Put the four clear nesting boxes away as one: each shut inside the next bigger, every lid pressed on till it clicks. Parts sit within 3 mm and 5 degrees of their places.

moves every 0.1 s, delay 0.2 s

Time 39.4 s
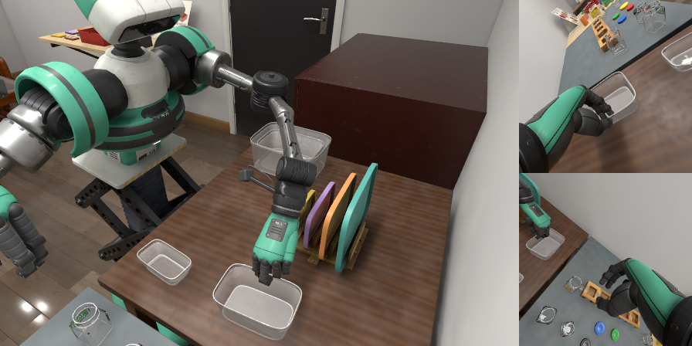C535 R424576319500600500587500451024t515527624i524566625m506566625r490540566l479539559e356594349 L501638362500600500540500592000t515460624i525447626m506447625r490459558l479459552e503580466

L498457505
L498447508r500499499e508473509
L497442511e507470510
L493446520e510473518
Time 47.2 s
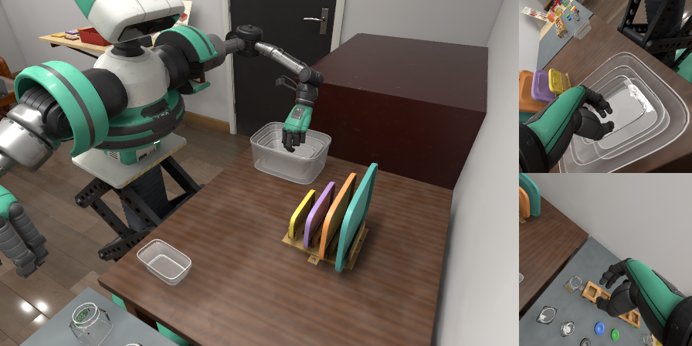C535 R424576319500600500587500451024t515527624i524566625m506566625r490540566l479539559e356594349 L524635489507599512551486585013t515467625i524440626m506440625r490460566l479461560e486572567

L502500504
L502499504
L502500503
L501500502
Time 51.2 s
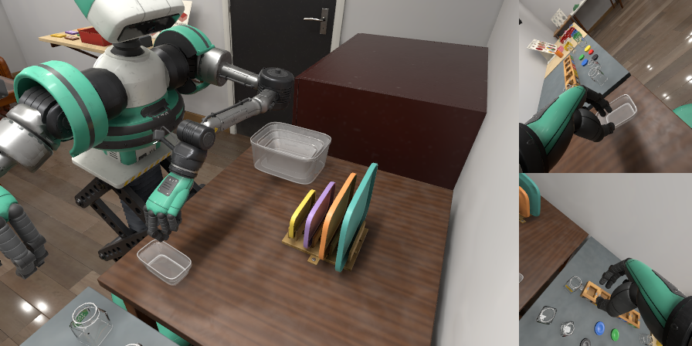C535 R424576319500600500587500451024t515527624i524566625m506566625r490540566l479539559e356594349 L446629383500600501557499582018t515470625i524437626m506437625r490460566l479461560e506581472

hold
hold
hold
L502513501
L503525502
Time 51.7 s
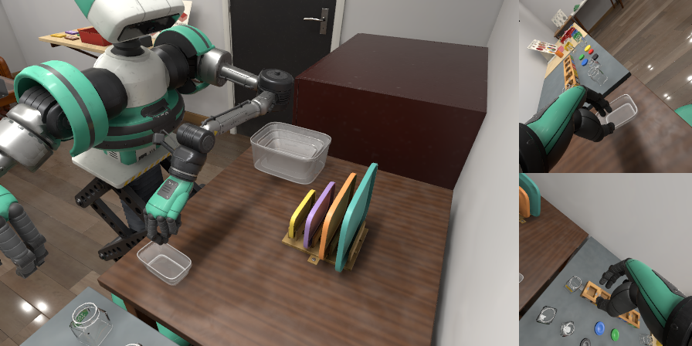C535 R424576319500600500587500451024t515527624i524566625m506566625r490540566l479539559e356594349 L446629383500600500557500582018t515470625i524437626m506437625r490460566l479461560e506581472

L503527502
L502521501e500507502
L500517501
L500514501
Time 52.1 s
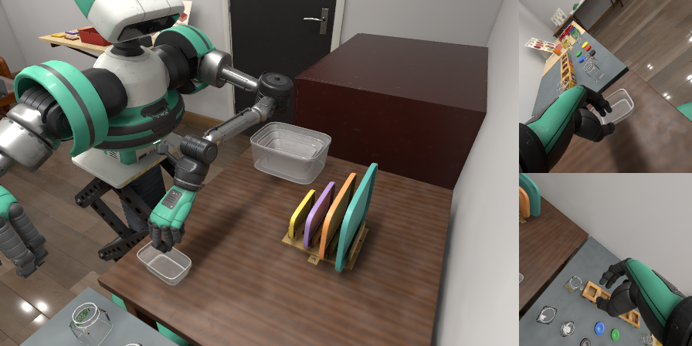C535 R424576319500600500587500451024t515527624i524566625m506566625r490540566l479539559e356594349 L447638383500600501557500582018t515470625i524437626m506437625r490460566l479461560e506586474

L499508501
L500502500
hold
hold
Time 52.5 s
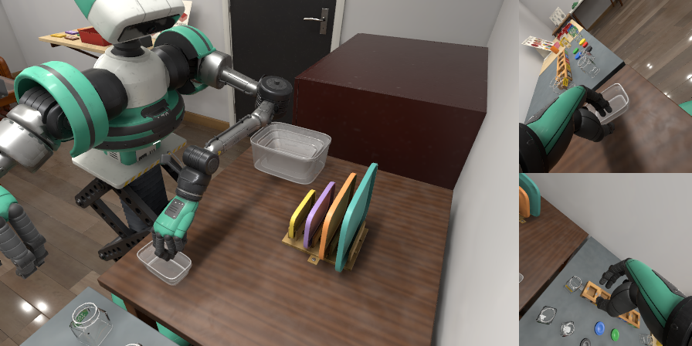C535 R424576319500600500587500451024t515527624i524566625m506566625r490540566l479539559e356594349 L447643383500600500557500582018t515470625i524437626m506437625r490460566l479461560e506588474

Lt500496500i500504500m500503500
Lt500494500i500507500m500505500
Lt500494500m500505500
Lt500495500i500507500m500505500
Lt500495500i500507500m500505500
Lt500495500m500505500
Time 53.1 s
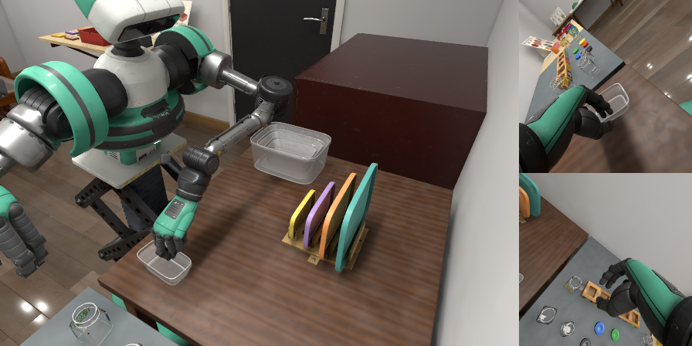C535 R424576319500600500587500451024t515527624i524566625m506566625r490540566l479539559e356594349 L447643383500600500557500582007t515465625i524443626m506442625r490460566l479461560e506588474

Lt500495500m500505500
L500500500t500494498i499505498m500502499
Lt501486494i498509496m500505496r500500498l500500498
Lt503479490i496512495m500508494r500500497l501500497
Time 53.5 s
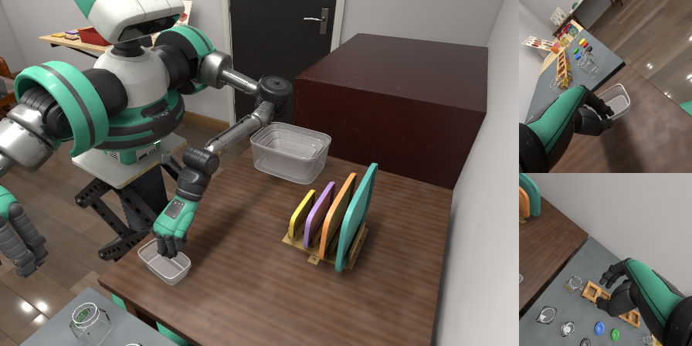C535 R424576319500600500587500451024t515527624i524566625m506566625r490540566l479539559e356594349 L447643383500600500557500582000t515462625i524448626m506446626r490460566l479461560e506588474

Lt503478491m499509495
Lr500500497l501499497
Lr500500497
Li498512495l500500498
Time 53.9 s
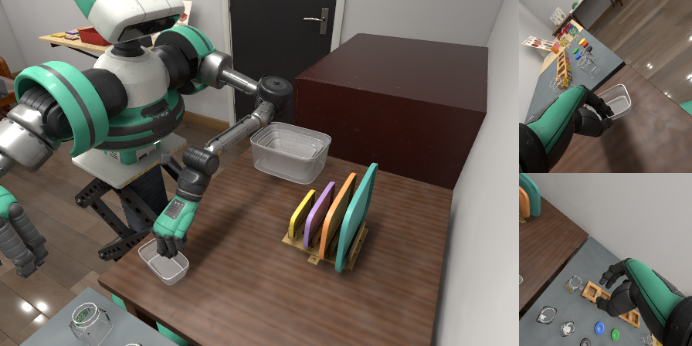C535 R424576319500600500587500451024t515527624i524566625m506566625r490540566l479539559e356594349 L447643383500600500557500582000t514460624i523449626m506446625r490460562l479461556e506588474

L500498500r500500497l500500498
L500489500
L500478501t504479491r500499497l500499498
L503463505
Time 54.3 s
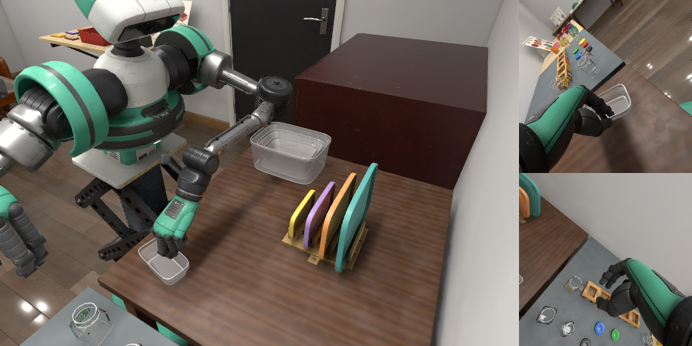C535 R424576319500600500587500451024t515527624i524566625m506566625r490540566l479539559e356594349 L447642383500600500557500582000t514460624i525449626m505446625r491460559l479460554e506587474

L506451509
L509444512m500510495r499499499l500499499e509472510
L512444517e510471515
L519453527501499500500
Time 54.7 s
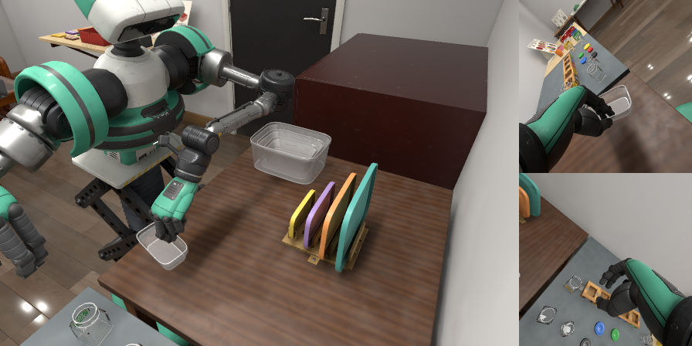C535 R424576319500600500587500451024t515527624i524566625m506566625r490540566l479539559e356594349 L449625386500600500557500582000t514460624i526449626m505446625r491459557l479459552e509578477

L527466538r500498499l500499499
L533481546501498500500
L535493549
L536499551501498501500e505504562
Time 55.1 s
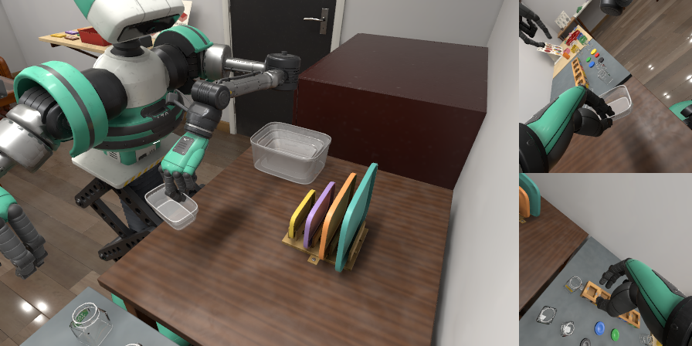C535 R424576319500600500587500451024t515527624i524566625m506566625r490540566l479539559e356594349 L458607398500600500556500583000t515460624i526450626m506446625r490457556l478458551e515572493

L536501551e500503566
L536501551501499500500e494503566
L536501551501499500500e487503562
L537500551501498500500e481501562
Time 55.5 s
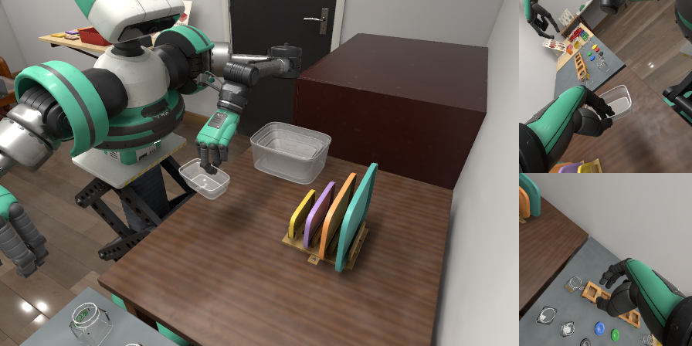C535 R424576319500600500587500451024t515527624i524566625m506566625r490540566l479539559e356594349 L473607420500600500553501585000t515460624i526450626m506446625r490457556l478458551e515574520

L537500551e477498558
L536501551501499500500t505479491i495512495e473496553
L536501550501498500500e469495550
L537500550
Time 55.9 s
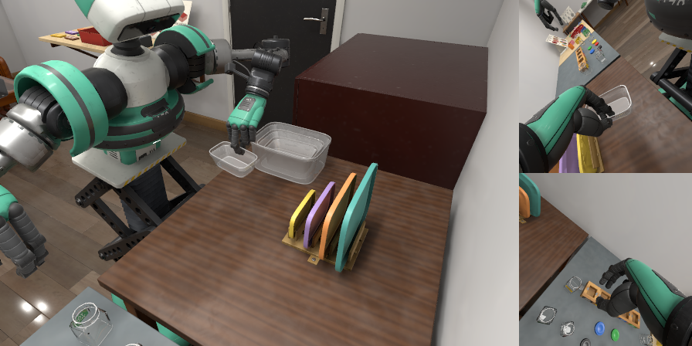C535 R424576319500600500587500451024t515527624i524566625m506566625r490540566l479539559e356594349 L488607442500600500551500586000t515460624i526449626m506446625r490457556l478458551e505574546

L537500551501499500500
L537501551501498500500
L537501551
L537501551501499500500
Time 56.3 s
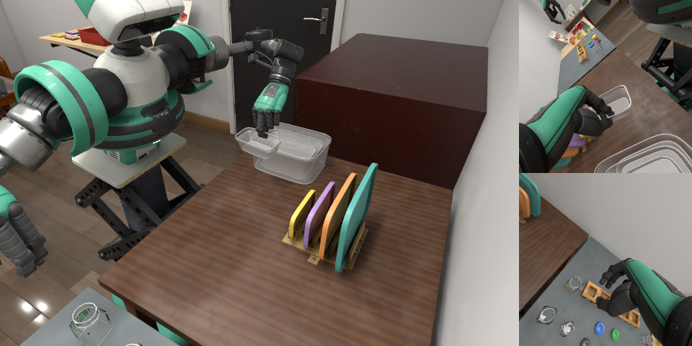C535 R424576319500600500587500451024t515527624i524566625m506566625r490540566l479539559e356594349 L506607466500600500549500587000t515460624i525449626m506446625r490457556l478458551e491571562

L536500550501498500500
L531500544
L525500535
L515501521
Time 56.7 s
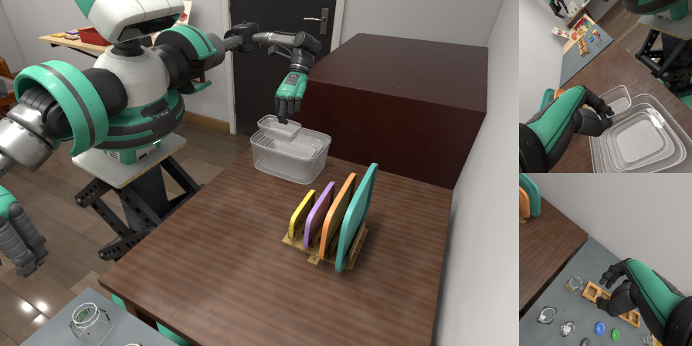C535 R424576319500600500587500451024t515527624i524566625m506566625r490540566l479539559e356594349 L519607484500600500547500588000t515460624i525449626m506446625r490457556l478458551e482568569

hold
hold
hold
R512508506498498497500i500501500m500501500 L500515498500491500500
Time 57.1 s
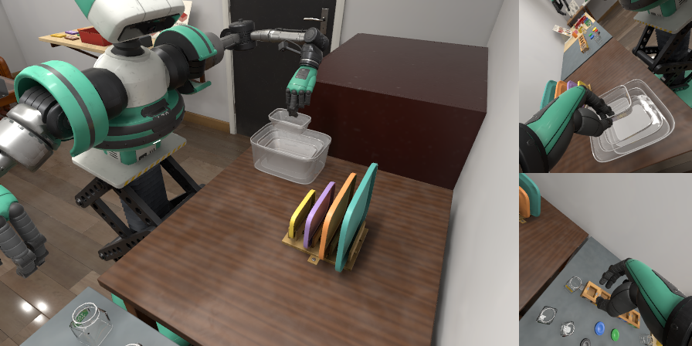C535 R424576319500600500587500451024t515527624i524566625m506566625r490540566l479539559e356594349 L524607492500600500547500588000t515460624i525449626m506446625r490457556l478458551e481567570

R526517513497496494500 L499530496500484500500
R536525519496494492500 L499539498500488500500
R542529522496494491500 L500542499
R545531524496494490500 L500540500
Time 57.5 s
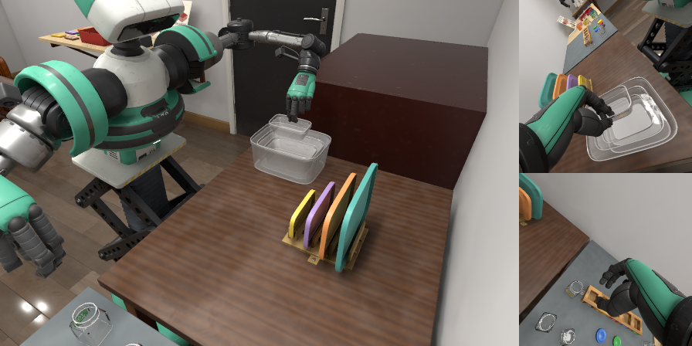C535 R431581323506600497589494454025t515527624i524567625m506567625r490540566l479539559e357599352 L523615491500600501534499594000t515460624i525449626m506446625r490457556l478458551e477567572

R546531526496493489500 L500534500
R545529529496493489500 L500526500502500499500
R546526531496495491500 L499520499505500498500
R548523534498500495500 L499515498510500496500
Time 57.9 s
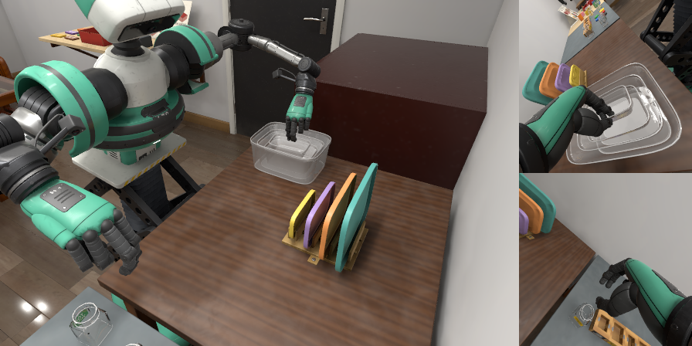C535 R451594333520598492591478464025t515527624i524567625m506567625r490540566l479539559e357608356 L524631491500600501533499594000t515460624i525449626m506446625r490457556l478458551e479568571

R548520536500503499500 L499512497514500494500
R542517535501504500500e522470473 L500509498515500494500
R534514531501505500500e536496484 L499508498514500495500
R531513534501505501500e551524496 L499507498511500496500
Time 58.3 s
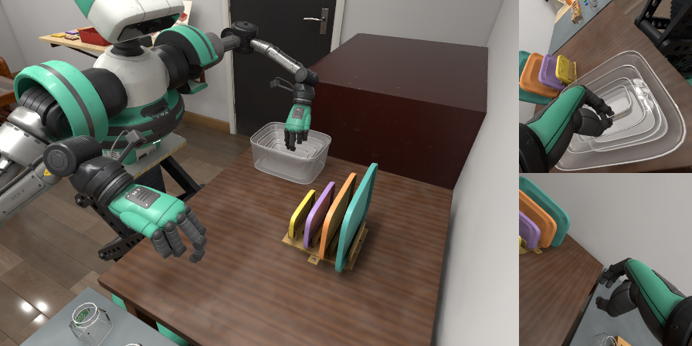C535 R471603348525596490590473464025t515527624i524567625m506567625r490540566l479539559e363599348 L523638491506598517532482593000t515460624i525449626m506446625r490457556l478458551e483570568

R531512543501505501500e561532504
R525510540501504501500
R513505522500502500500 Lt505477490m500507496
hold
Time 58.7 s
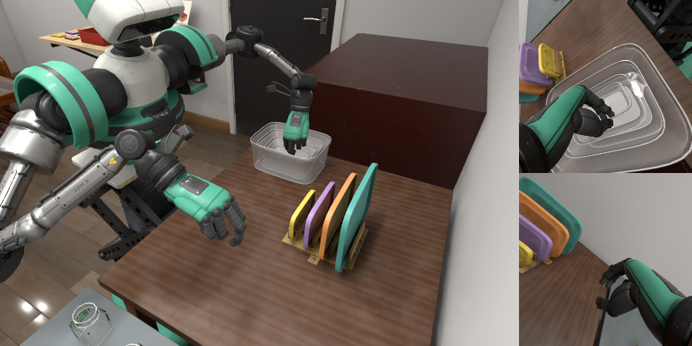C535 R485609366522597490587476457025t515527624i524567625m506567625r490540566l479539559e386609348 L523640490510595529531469590000t515462625i525450626m506447624r490457556l478458551e486572566

hold
hold
hold
hold
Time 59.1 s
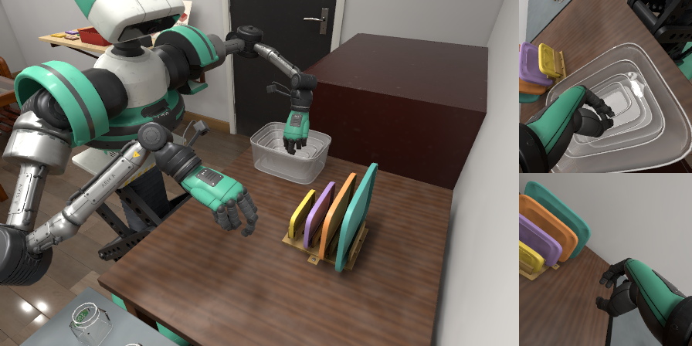C535 R486610368522597489587475457025t515527624i524567625m506567625r490540566l479539559e387610349 L523640490510595529531469590000t516462624i525450626m507448624r490457556l478458551e486572566

R500499501e496487492
Re493473485
Re491467484
Re491468486
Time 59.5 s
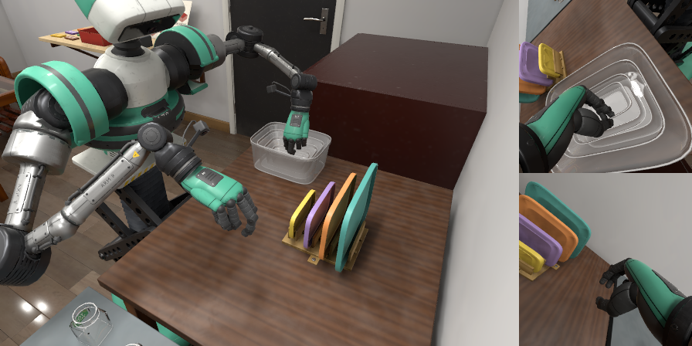C535 R486609368522597489587475457025t515527624i524567625m506567625r490540566l479539559e386604346 L523640490510595529531469590000t516462624i525450626m507448624r490457556l478458551e486572566

Re493470488 Lm499506497
Re494472491
R500500499e494475493
Re496485496
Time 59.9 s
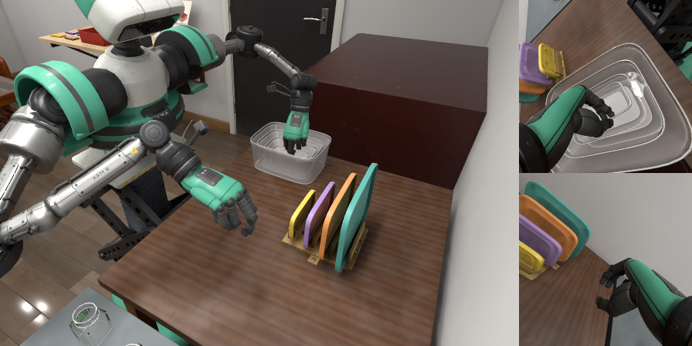C535 R486610368522597489587475457025t515527624i524567625m506567625r490540566l479539559e383592341 L523640490510595529531469590000t516462624i525450626m506448624r490457556l478458551e486572566

hold
hold
hold
hold
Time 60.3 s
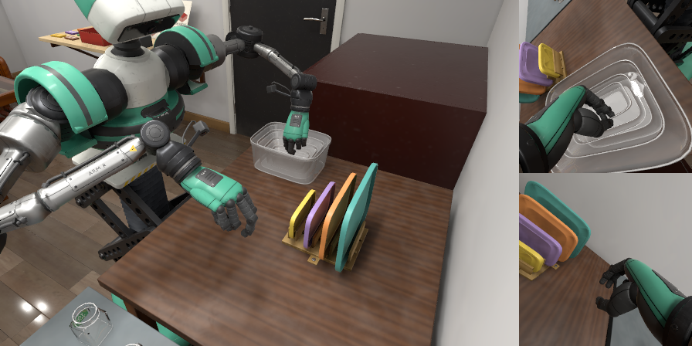C535 R486610368522597489587475458025t515527624i524567625m506567625r490540566l479539559e382588340 L523640490510595529531469590000t516462624i525450626m506447624r490457556l478458551e486572566

R511505521501503501500
R523511542501505502500
R532513548500504501500
R534512543e560521521
R534511538500501500500e552513522
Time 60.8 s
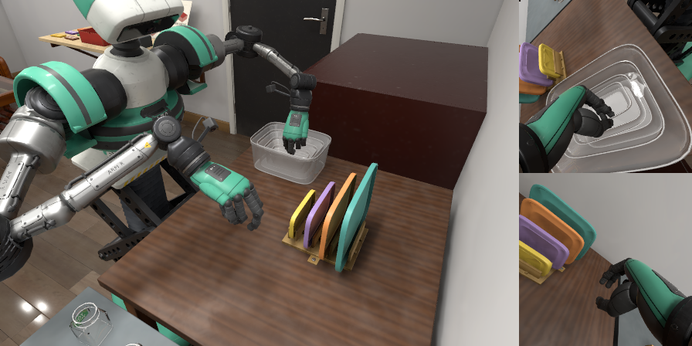C535 R492613379520597489586477454025t515527624i524567625m506567625r490540566l479539559e401598344 L523640490510595529531469590000t516462624i525450626m506447624r490457556l478458551e486572566

R535509533500501499500e546509523
R537509530499500498500e541507524 Lt504476490m500506498
R537509529499500498500e536506524
R532507525e530504522
